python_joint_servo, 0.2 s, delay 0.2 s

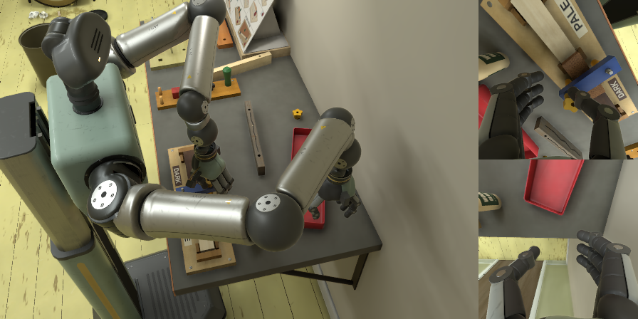R joints 115 41 -112 93 -84 19 140, 561 -272 160, -1 1 -100, 100 -1 -1, 60, tips 0 -39 145, 23 38 147, 0 38 147, -23 38 147. L joints 113 0 -100 126 -67 13 167, 294 -57 109, 0 -1 -100, -64 77 -1, 38, tips 0 24 143, 23 -31 146, 0 -32 147, -23 -31 146. Torso joints 725. Base. Camera 177 -827 1132, 17 63 -76, 95 -31 -5
right.servo_j([2.004, 0.719, -1.949, 1.630, -1.461, 0.325, 2.447])
right.gripper.move(0.060)
right.move_thumb(0.000, -0.039, 0.145)
right.move_index(0.023, 0.038, 0.147)
right.move_middle(0.000, 0.038, 0.147)
right.move_ring(-0.023, 0.038, 0.147)
left.servo_j([1.979, -0.006, -1.742, 2.200, -1.173, 0.219, 2.911])
left.gripper.move(0.038)
left.move_thumb(0.000, 0.024, 0.143)
left.move_index(0.023, -0.031, 0.146)
left.move_middle(0.000, -0.032, 0.147)
left.move_ring(-0.023, -0.031, 0.146)
torso.move(0.725)
base.move(0.000, 0.000, 0.000)

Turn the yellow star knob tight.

right.servo_j([2.002, 0.720, -1.951, 1.624, -1.460, 0.325, 2.441])
right.move_thumb(0.000, -0.040, 0.145)
left.servo_j([1.977, 0.079, -1.778, 2.208, -1.187, 0.219, 2.822])
left.gripper.move(0.053)
left.move_thumb(0.000, 0.039, 0.146)
left.move_index(0.023, -0.031, 0.147)
left.move_ring(-0.023, -0.032, 0.146)
base.move(0.000, 0.001, 0.002)
